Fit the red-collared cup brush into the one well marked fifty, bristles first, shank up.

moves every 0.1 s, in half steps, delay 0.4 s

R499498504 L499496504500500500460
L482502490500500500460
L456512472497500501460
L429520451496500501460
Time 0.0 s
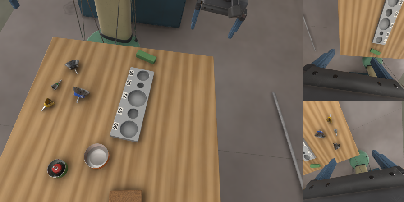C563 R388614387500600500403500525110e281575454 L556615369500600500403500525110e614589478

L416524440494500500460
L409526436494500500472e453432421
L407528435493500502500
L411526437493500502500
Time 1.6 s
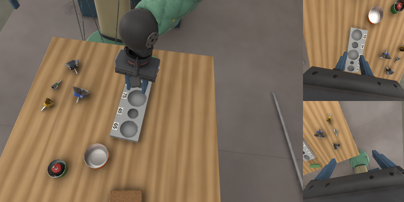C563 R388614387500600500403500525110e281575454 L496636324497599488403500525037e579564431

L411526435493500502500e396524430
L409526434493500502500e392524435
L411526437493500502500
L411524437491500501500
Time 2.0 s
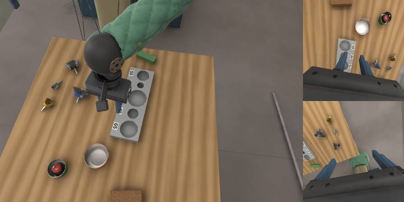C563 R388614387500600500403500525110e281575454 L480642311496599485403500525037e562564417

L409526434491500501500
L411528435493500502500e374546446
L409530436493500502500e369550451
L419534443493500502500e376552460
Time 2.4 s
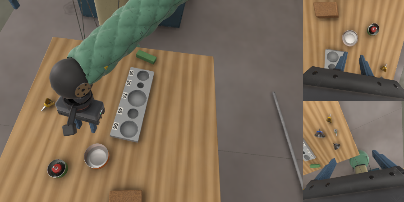C563 R388614387500600500403500525110e281575454 L459649296495598481403500525037e544567405

L432542450493500502500
L454542465
L476536484
L493520496
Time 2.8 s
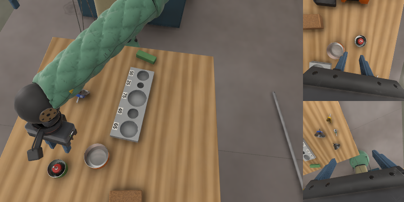C563 R388614387500600500403500525110e281575454 L441656282494597477403500525037e522573396

L499508502498500499500
hold
R499496502
hold
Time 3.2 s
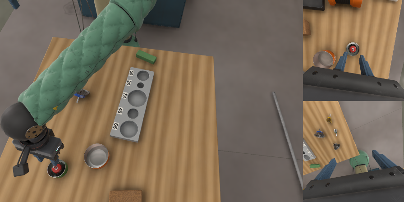C563 R388614387500600500403500525110e282574454 L433665275493597476403499525037e508581392

L497496501
hold
L498510499
R499498504 L499534491
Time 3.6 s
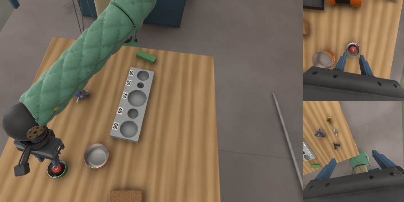C563 R388614388500600500403500525110e281574454 L433666275493597475403500525037e508582391

L497548489
L497546491e446550492
L498534493498500499500e452542493
L497526497
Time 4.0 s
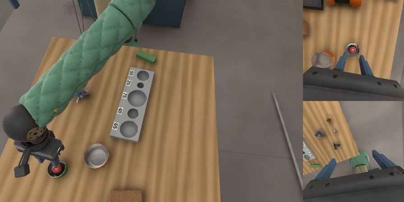C563 R388614387500600500403500525110e282574454 L432668274493597475403500525037e507583391

L500514500
L499504502
hold
L499496504500500500464
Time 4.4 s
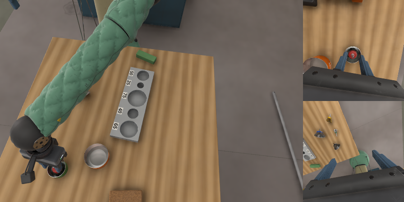C563 R388614387500600500403500525110e282574454 L432677272493597475403500525037e503589390

hold
hold
hold
hold
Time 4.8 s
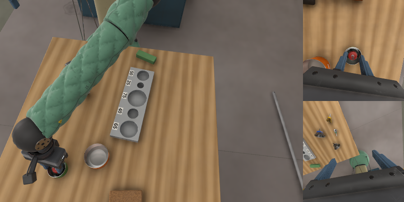C563 R388614388500600500403500525110e281574454 L432679272493597475403500525037e502591390

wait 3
L501462504
L503428505
L508408513e497468503
L520416531
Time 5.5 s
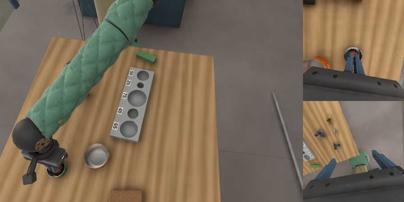C563 R388614387500600500403500525110e282574454 L432679272493597475403500525005e502591390

L539438558
L558468583e585470522
L570492597
L572498600
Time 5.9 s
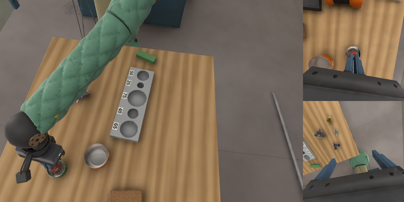C563 R388614387500600500403500525110e282574454 L433669272493597475403500525005e505584391

R499496502 L571502602e590494532
L569502601e585490537
L567502600e584494541
L569502601e581500542
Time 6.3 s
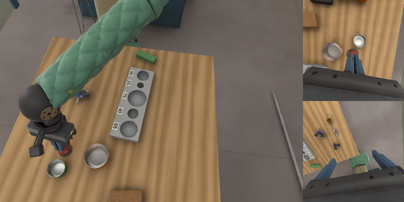C563 R388614388500600500403500525110e281575454 L443660287493596474403500525005e526573397

L568500599e577504543
L570504599e581512548
L570502599e586538552
L572504600
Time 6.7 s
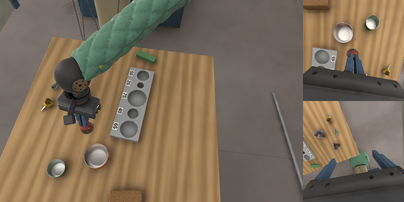C563 R388614387500600500403500525110e281575454 L457661307493596474403500525005e548569407

L572502600
L569502601
L567504600e571522568
L566508596e565524568
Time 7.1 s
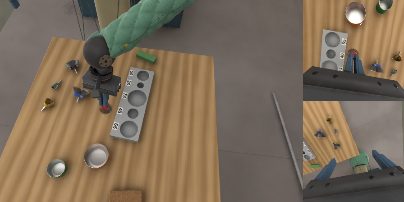C563 R388614388500600500403500525110e281575454 L471662327493596474403500525005e568570419

L563512589e559526566
L553514577e547540557
L544516566e541546550
L536514553
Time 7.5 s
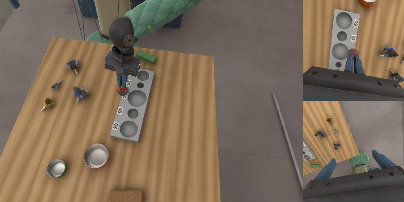C563 R388614388500600500403500525110e281575454 L486663347493596474403500525005e587577436

L522508536
L512500521
L505498512
hold
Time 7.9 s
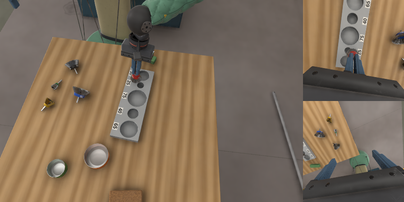C563 R388614388500600500403500525110e281575454 L497666363493596475403500525005e600584451

hold
hold
hold
hold
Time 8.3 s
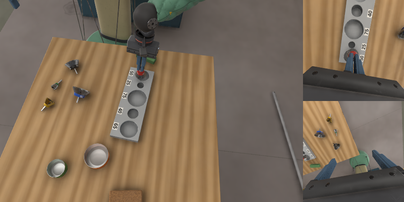C563 R388614387500600500403500525110e281575454 L501668368493597475403500525005e603587456

L497494503
L496492505
hold
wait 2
L508508513
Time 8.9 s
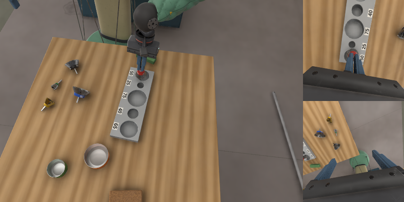C563 R388614387500600500403500525110e281575454 L501668368493597475403500525005e603587456

L516518522
L514522521
L507520513
L501518504
L497518501
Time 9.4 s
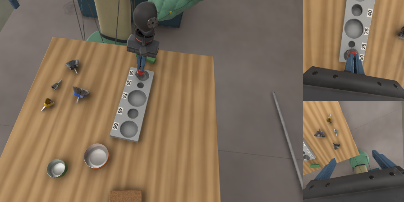C563 R388614387500600500403500525110e281575454 L501668369493597475403500525005e604588457

L497518501
L499518504
L501518504
L501520503
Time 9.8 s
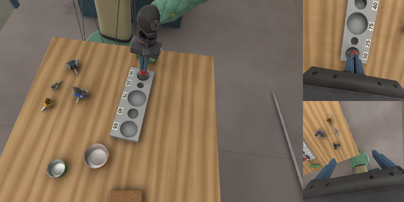C563 R388614388500600500403500525110e281575454 L503673371493597475403500525005e605590459

L499498502
hold
hold
hold
